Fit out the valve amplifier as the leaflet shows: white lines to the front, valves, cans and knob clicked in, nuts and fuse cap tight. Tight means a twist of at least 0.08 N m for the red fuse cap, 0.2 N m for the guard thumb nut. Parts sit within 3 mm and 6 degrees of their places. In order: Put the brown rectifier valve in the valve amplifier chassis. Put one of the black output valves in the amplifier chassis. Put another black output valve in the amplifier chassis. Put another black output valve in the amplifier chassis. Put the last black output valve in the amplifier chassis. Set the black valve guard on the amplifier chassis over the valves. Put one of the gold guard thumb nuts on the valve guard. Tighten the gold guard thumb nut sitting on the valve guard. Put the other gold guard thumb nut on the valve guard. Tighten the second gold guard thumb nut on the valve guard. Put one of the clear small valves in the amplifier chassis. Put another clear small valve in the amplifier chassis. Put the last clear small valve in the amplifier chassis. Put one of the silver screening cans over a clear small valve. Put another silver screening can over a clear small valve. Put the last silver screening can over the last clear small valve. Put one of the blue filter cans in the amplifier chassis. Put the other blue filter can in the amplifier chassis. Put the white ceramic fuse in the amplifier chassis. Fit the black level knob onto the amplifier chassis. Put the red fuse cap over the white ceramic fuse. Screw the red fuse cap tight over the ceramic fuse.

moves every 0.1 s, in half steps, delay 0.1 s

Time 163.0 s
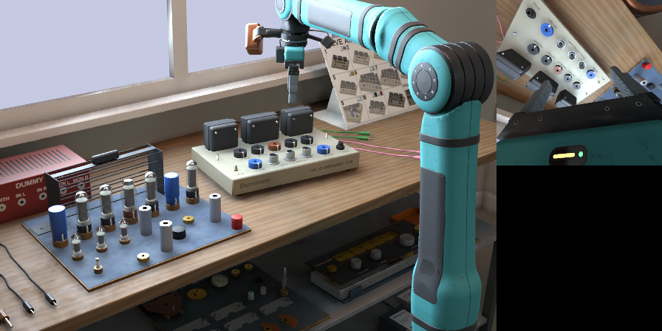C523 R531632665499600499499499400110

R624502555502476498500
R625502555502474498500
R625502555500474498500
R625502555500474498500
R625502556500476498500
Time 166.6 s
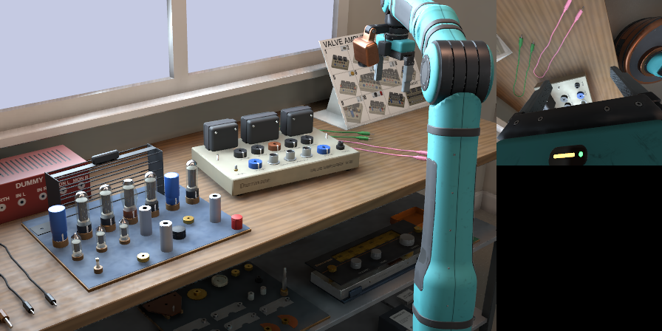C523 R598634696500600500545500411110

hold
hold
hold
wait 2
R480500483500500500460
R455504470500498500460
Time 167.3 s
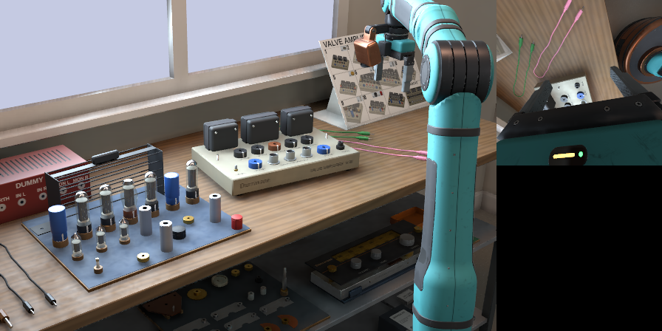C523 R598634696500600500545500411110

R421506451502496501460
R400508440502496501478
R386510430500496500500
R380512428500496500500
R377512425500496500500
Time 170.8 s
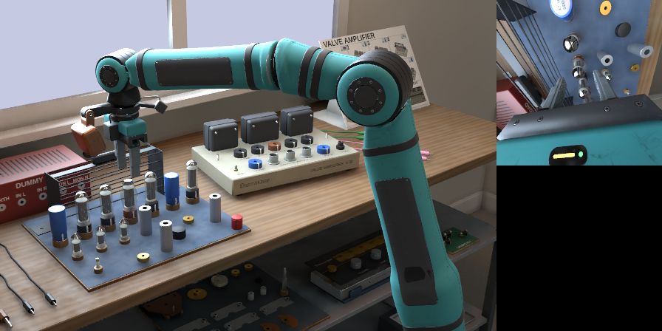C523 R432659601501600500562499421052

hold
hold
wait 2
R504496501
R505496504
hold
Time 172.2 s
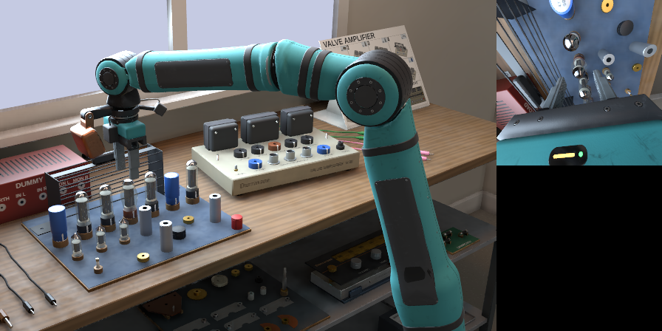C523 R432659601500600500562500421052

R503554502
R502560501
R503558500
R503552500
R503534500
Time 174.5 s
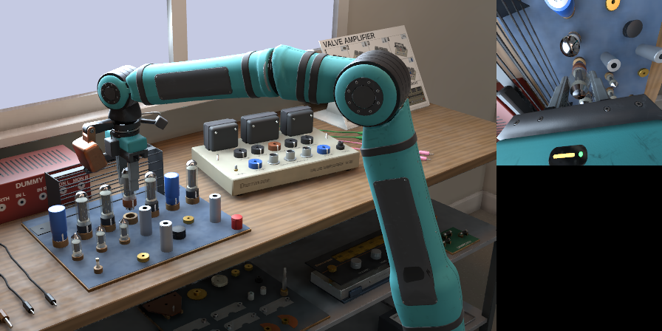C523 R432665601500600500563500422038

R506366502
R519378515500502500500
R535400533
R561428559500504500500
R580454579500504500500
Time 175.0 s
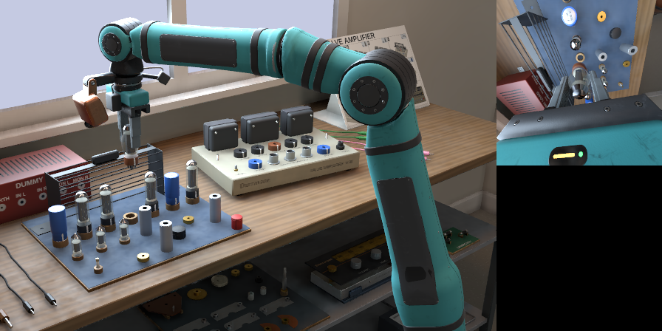C523 R436640605500600500562500422038

R594478591500506500500
R599494597
R602504598500506500500
R601510598
R599514598501506498500
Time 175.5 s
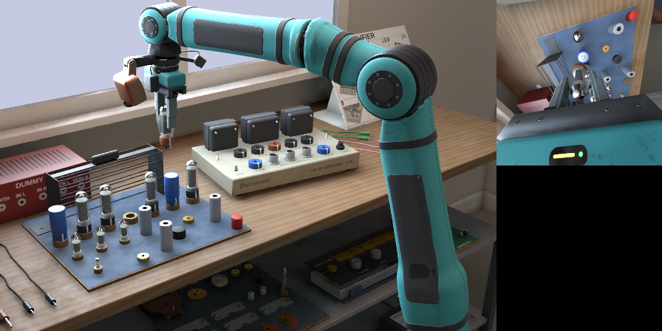C523 R455637624499600499559500419038

R599514599501506498500
R599514598501506498500
R600516597501506498500
R600516598
R600514599503504499500
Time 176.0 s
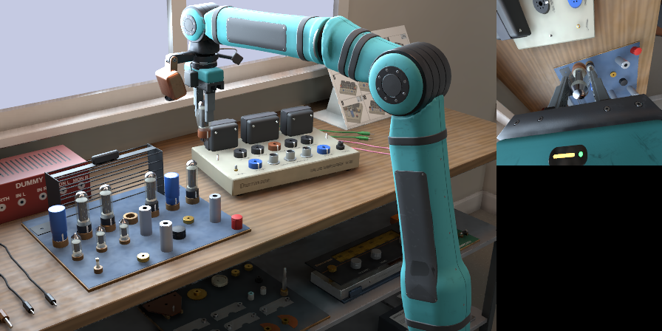C523 R476641645500600499556499417038

R600514598503506499500
R599514597
R599516597501506498500
R599516598501506498500
R598518599500506500500
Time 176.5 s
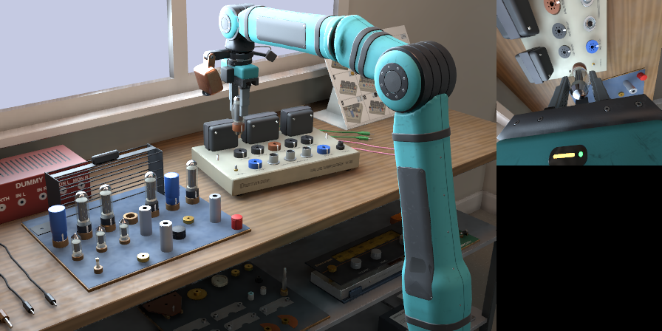C523 R496644666499600500553500415038

R596518596
R593528590501504498500
R584540582501504498500
R562552560501504498500
R539552536
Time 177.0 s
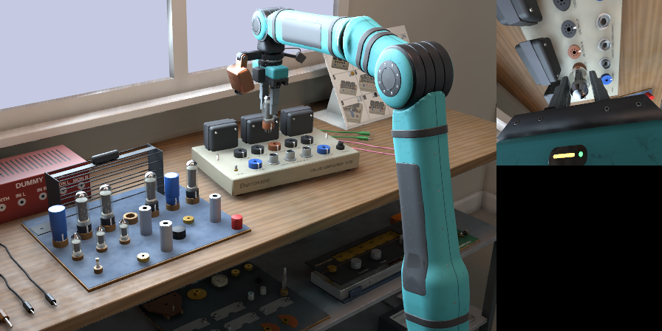C523 R516651685499600499550500413038

R518538517
hold
R503504499
hold
hold
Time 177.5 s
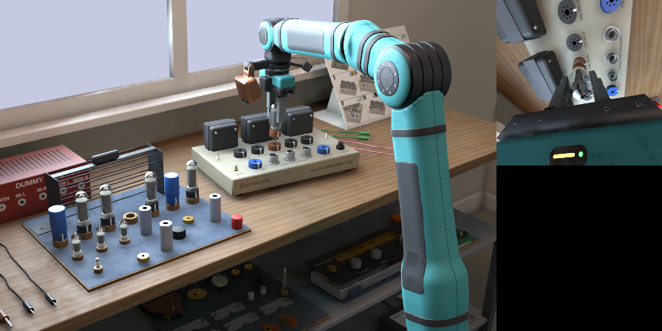C523 R519657689500600499549499413038

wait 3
R497496496
hold
R498496495
hold
hold
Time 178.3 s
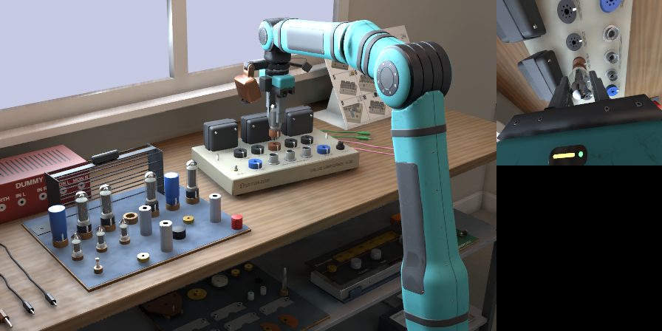C523 R519657689500600499549500413038

hold
R499508497
R499520497
R501528498
R501530498
R501530498
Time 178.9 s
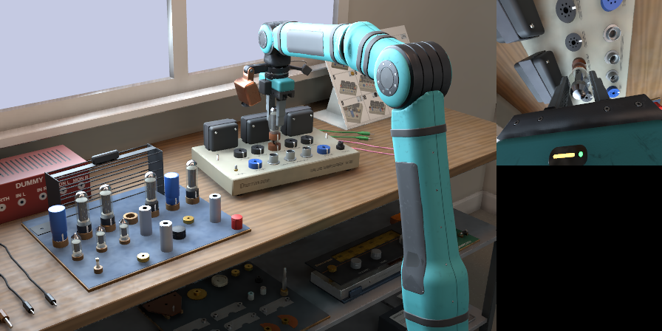C523 R519660689500600499549500413038

R501532498
R501528498
R501522498
R501504498
R501494498
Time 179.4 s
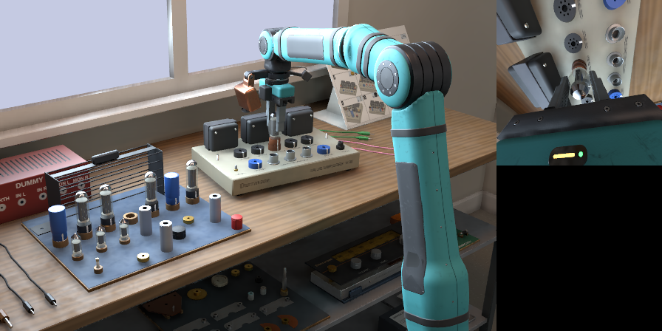C523 R519663689499600500549500413038

R501492498
hold
hold
R501492498503500499511
hold
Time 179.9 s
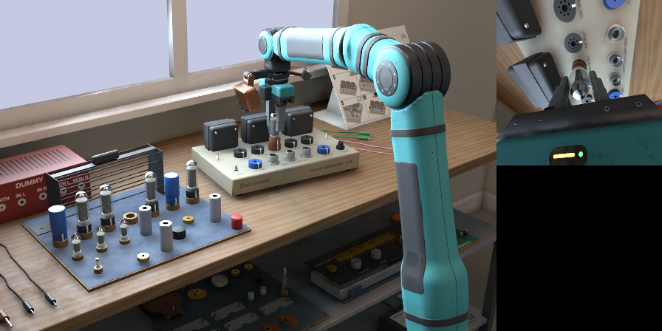C523 R519663689500600499549499413038

hold
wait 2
R500498496
R500494496
R499474497
R499450497
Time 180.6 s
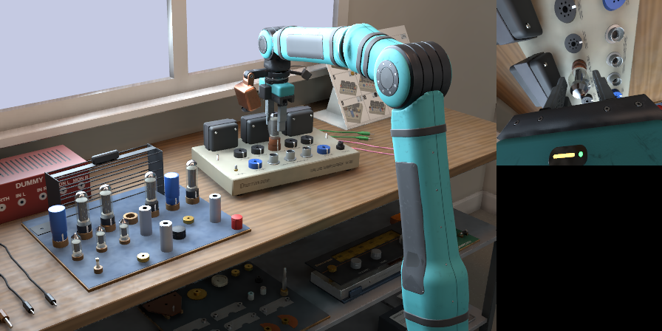C523 R519662689500600500549500413049

R499424497
R498414492
R483426477
R464450457500498500500
R441480433500496500500
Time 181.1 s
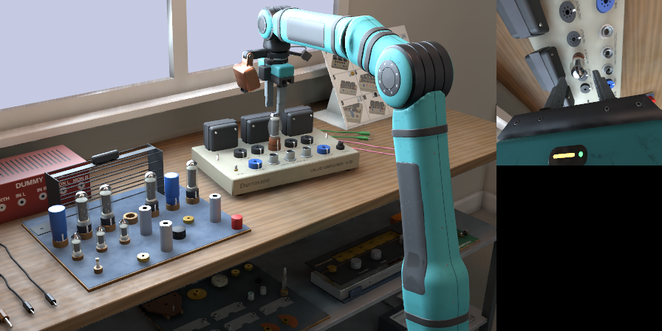C523 R518648687500600500549500413049

R425502414500494500500
R416514401500492500500
R413518396499492502500
R413522396499492502500
R412522396499492502500
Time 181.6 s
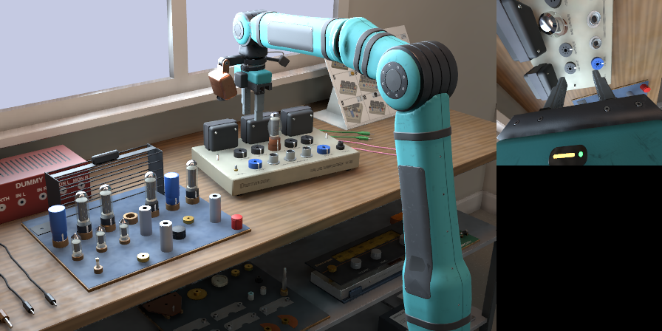C523 R501649669500600500553500415049

R412522397500492500500
R413522396500492500500
R413522396499492502500
R413522397499492502500
R413520397499492502500
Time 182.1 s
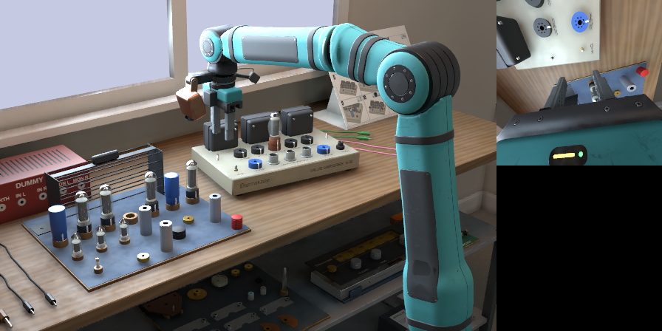C523 R483655647500600500558500419049

R417520403499492502500
R430516416499494502500
R446512436499494502500
R469506461
R486502482
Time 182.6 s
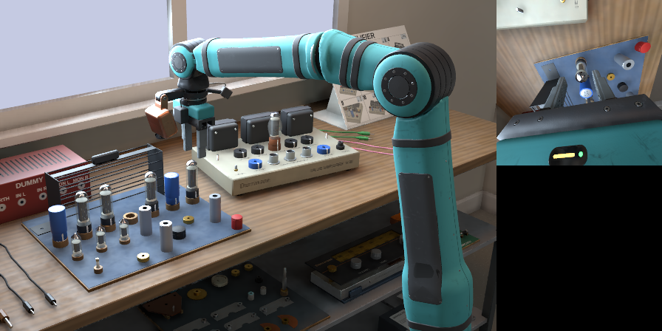C523 R467659630500600500562500422049

hold
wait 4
R502498501
hold
hold
R503498500
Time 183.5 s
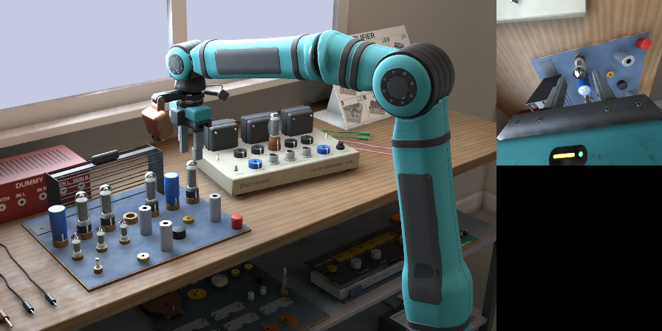C523 R466659628500600500562500422049

hold
hold
R502516497500500500493
R502534497
R502552497
R501556498
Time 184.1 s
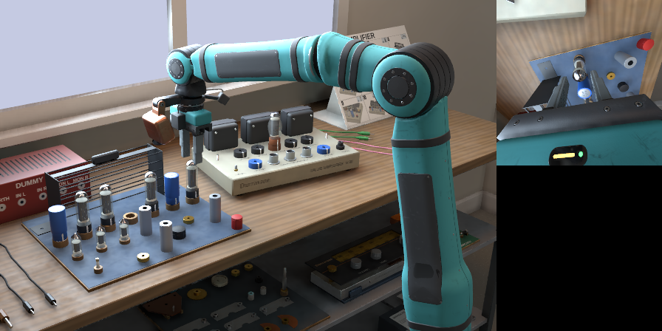C523 R466663628500600500562500422042

R501554498
R501546498
R501530498
hold
hold
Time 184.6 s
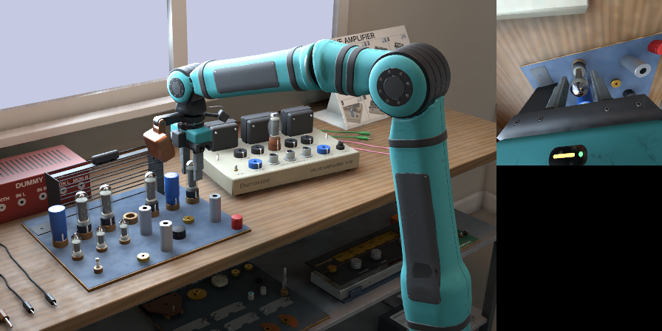C523 R466673628500600500562500422042

hold
R503498500500500500460
R503498500500500500460
R503498500500500500466
hold
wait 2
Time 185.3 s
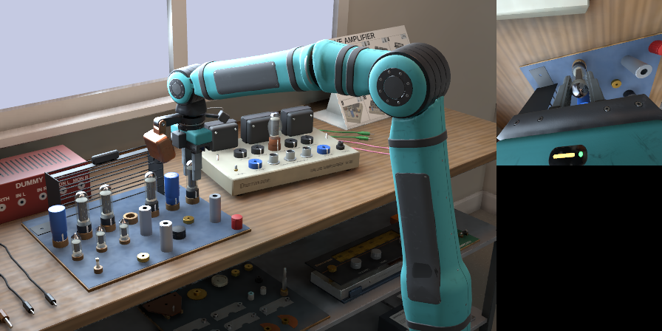C523 R466673628500600500562500422028

R503472500
R506446502
R519414518500502500500
R538398536500504500500
R556398558
R573408572500506500500
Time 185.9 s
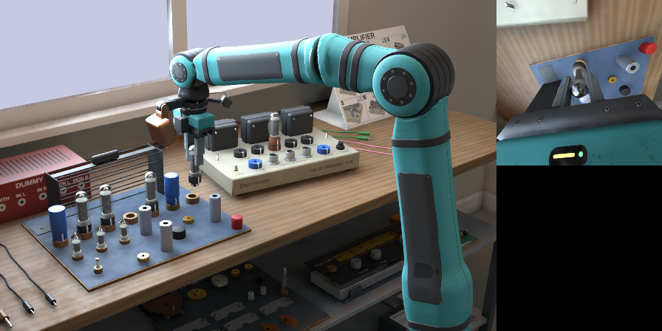C523 R469662631500600500562500421028

R582422584501506498500
R588430590501508498500
R591436593
R593442593501506498500
R594444595501506498500
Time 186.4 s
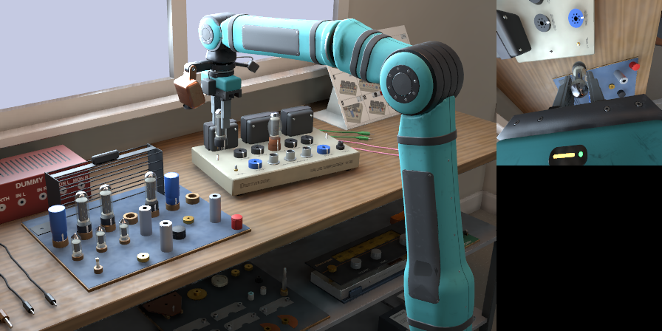C523 R484646646500600499559500419028

R594444596501508498500
R594444597501508498500
R593444594501508498500
R594444593503506499500
R594446594503506499500
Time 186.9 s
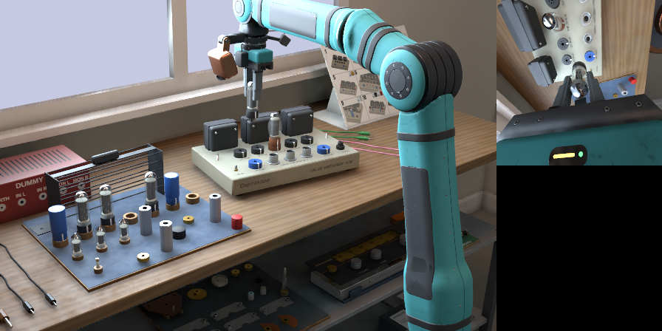C523 R505633669500600499554500416028

R594454595501508498500
R594464596501508498500
R584490586500506500500
R570518571500506500500
R546558545
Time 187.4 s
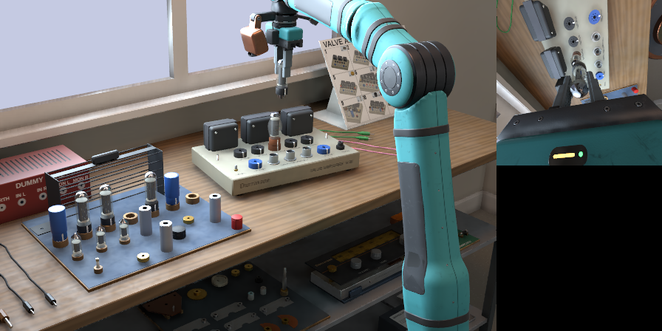C523 R525625689500600500550500413028

R526594524501502498500
R511616509
R504624500
R501610498
R500586496
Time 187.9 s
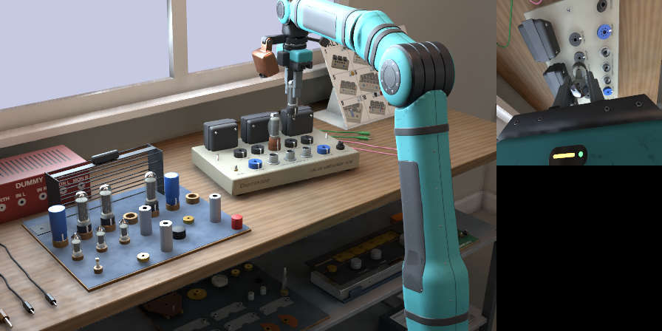C523 R531644696500600500548500412028

R500550496
hold
hold
hold
hold
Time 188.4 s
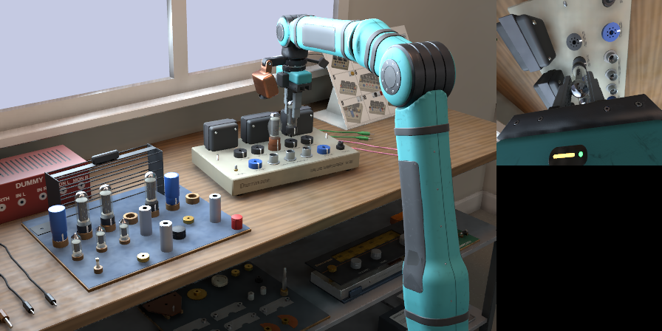C523 R531656695500600500548500412028

hold
hold
R499496497
R497496496
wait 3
R502508496
R502520496
R502528496
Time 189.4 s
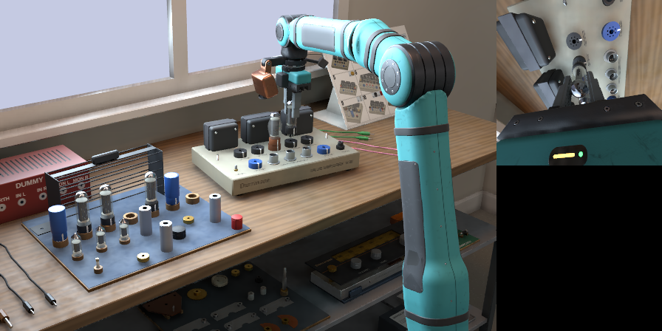C523 R531656695500600500548500412028

R500530496
R500530496
R499532497
R499528497
R499522497
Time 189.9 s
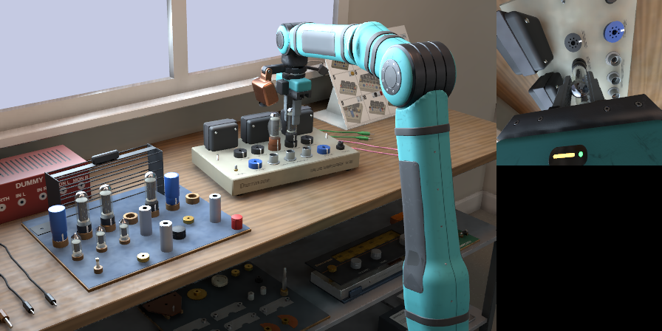C523 R531661695500600501548501412028

R499506497
R499496497
R499492497
hold
hold
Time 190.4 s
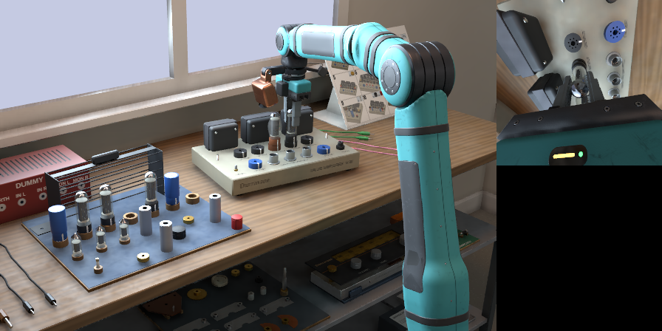C523 R531662695500600500548500412028

hold
R500492496502500501514
hold
hold
R501498498
hold
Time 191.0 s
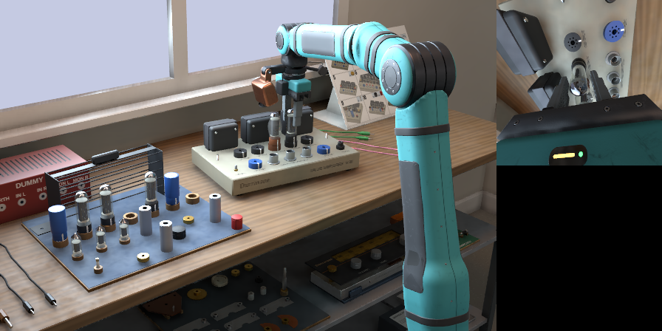C523 R531661695500600501548501412042

R501498498
R501484498
R501462498
R497434496
R495414493
R480414478
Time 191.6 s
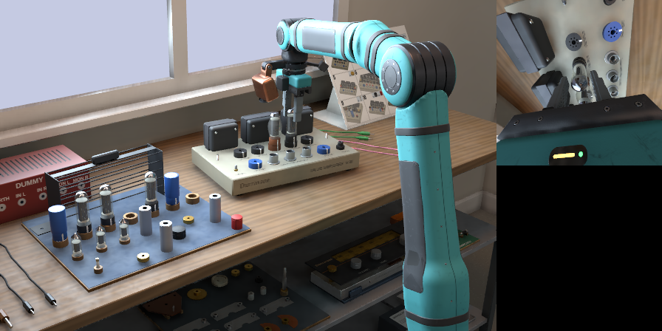C523 R531657695500600500548500412042

R460430457500498500500
R435458432498496499500
R416484417500494500500
R406502406500494500500
R403510400500494500500
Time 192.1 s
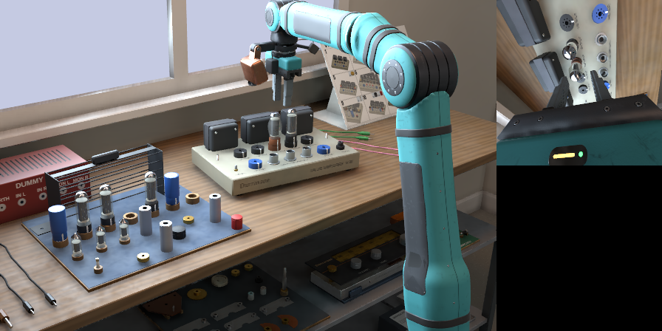C523 R521644686500600500550500413042

R402516398
R402518399499494502500
R401518400499494502500
R399518400499494502500
R399518401499494502500
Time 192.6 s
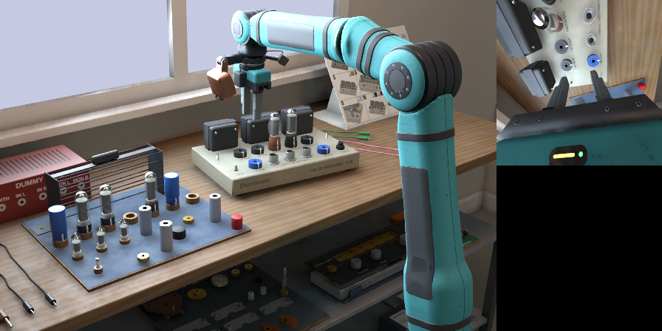C523 R500648665500600500553500416042

R400518400499494502500
R401516399499494502500
R401516400500494500500
R402518399
R401518400499494502500
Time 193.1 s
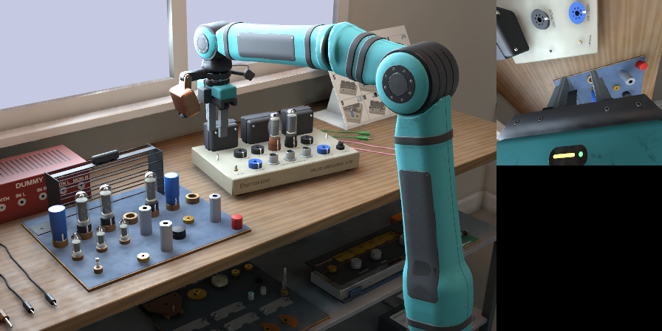C523 R479652645500600500557500418042

R401518401499494502500
R401518402499494502500
R402518404499494502500
R404518404
R415516413499496502500
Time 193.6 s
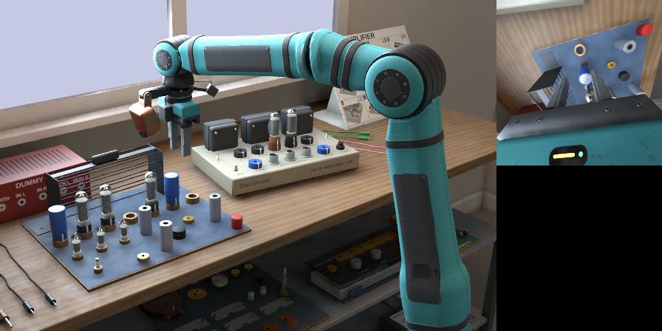C523 R458656624501600500560500420042

R429512428499496502500
R452508450
R474504475
R490500490
hold
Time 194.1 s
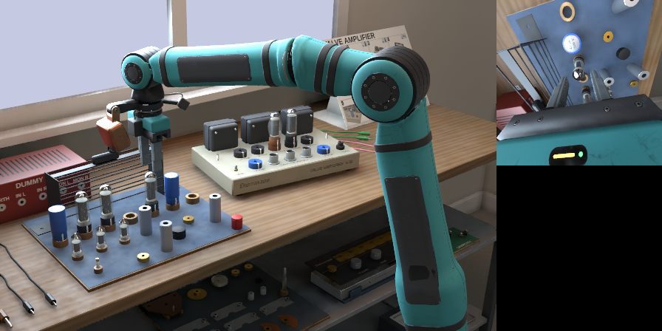C523 R444659610500600500562500422042

hold
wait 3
R503498502
hold
hold
hold
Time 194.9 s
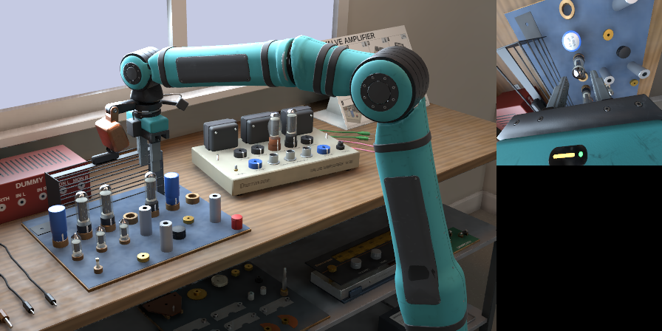C523 R444659610500600500562500422042

R503516500
R503534500
R503552500
R503556500
R503554500
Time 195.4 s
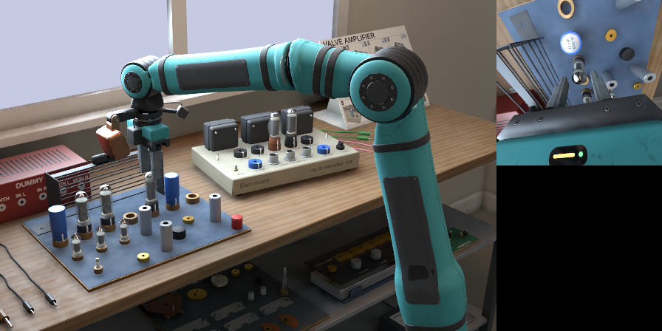C523 R444665610500600500562500422042

R503546500
R502530501
hold
R503502500
hold
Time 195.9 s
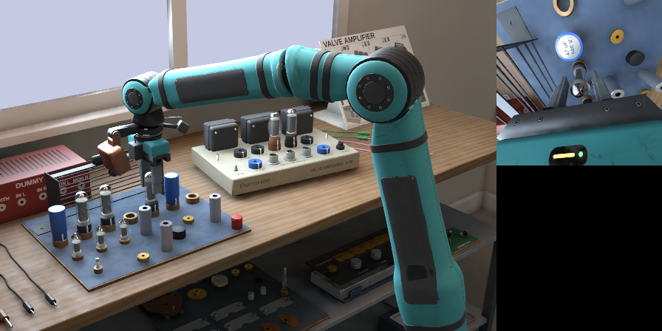C523 R444673610500600500562500422042

hold
R503498500500500500460
R503498500500500500460
R503498500500500500461
hold
hold
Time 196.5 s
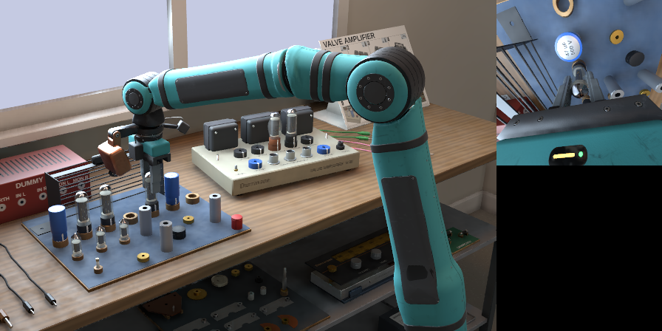C523 R444673610500600500562500422028

hold
R500474500
R500446500
R503412500
R504390501
R512380507
R522382517
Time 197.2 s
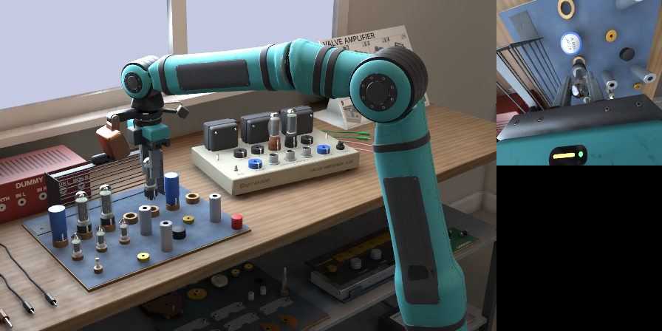C523 R444662610500600500562500422028

R544396538500502500500
R564412558
R583432576500504500500
R594450584501506498500
R599464587
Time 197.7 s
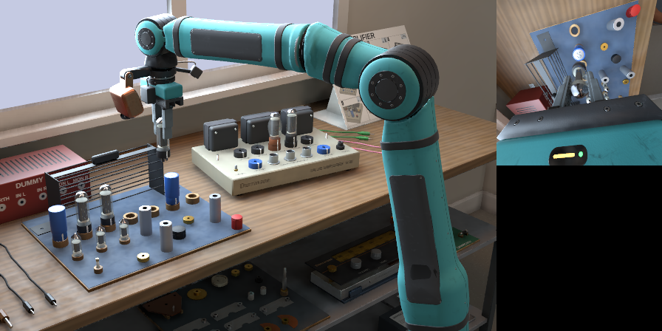C523 R453641619500600500561500421028

R600474589501504498500
R602480591501504498500
R601480592500506500500
R601480592
R602480591503506500500
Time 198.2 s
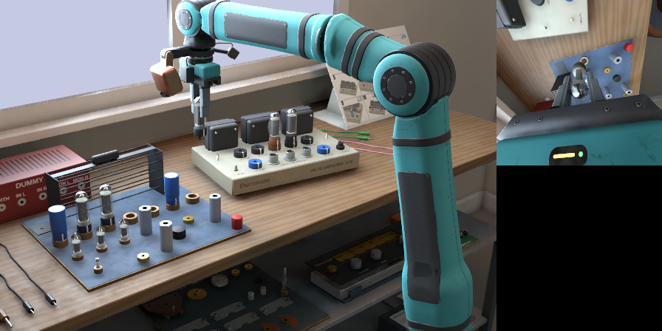C523 R474635638500600500559500419028

R603482590
R602482591501506498500
R602482592
R601482593501506498500
R602482592
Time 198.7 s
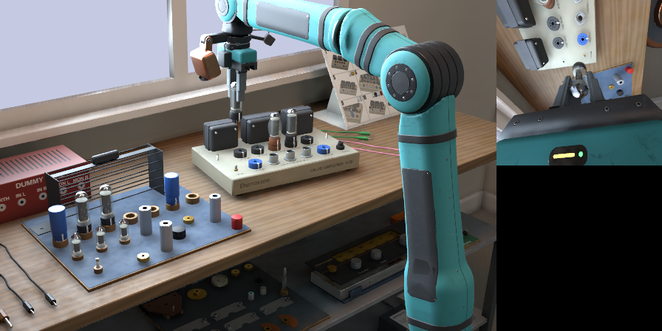C523 R495631658499600500555500417028

R601482590501506498500
R601480591
R600482592501506498500
R601482591
R601482591501506498500
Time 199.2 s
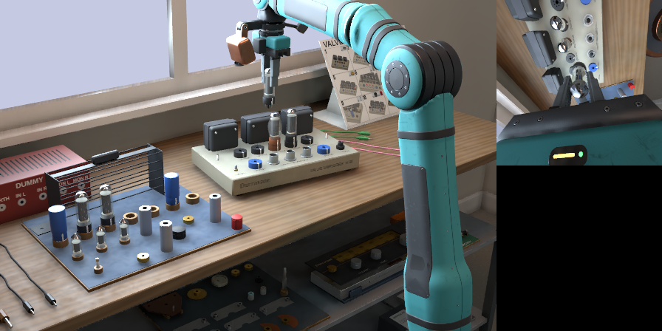C523 R516628678500600500552500415028

R600484589
R598492589501506498500
R587510577
R571532562
R546564537
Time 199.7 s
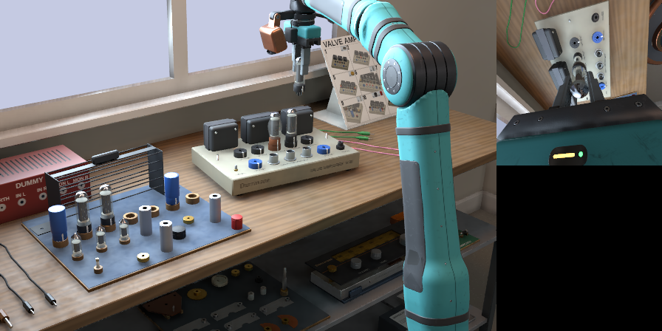C523 R537626697500600500549500413028

R521590519502502501500
R509612505
R501616498
R500602496500500500500
R499580497
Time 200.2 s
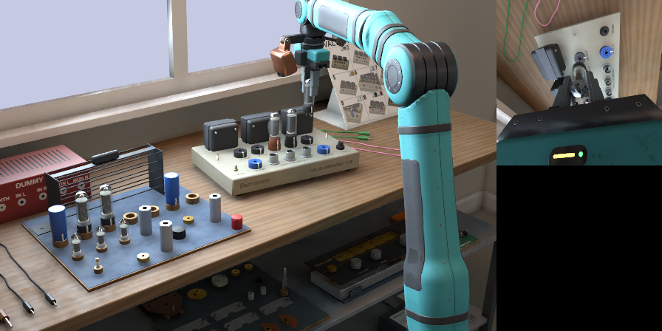C523 R543645702500600500548500412028

R499548497
hold
hold
hold
hold
